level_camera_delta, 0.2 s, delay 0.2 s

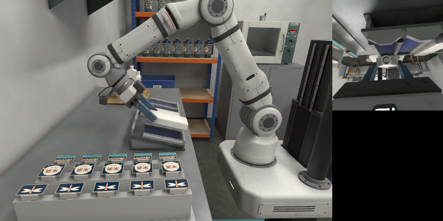R -38 268 684, 71 71 2, -3 0 100, 58. Base. Camera 383, 1 35 94, 100 -2 0

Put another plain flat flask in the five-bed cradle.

R496520500501501497490 B500500500
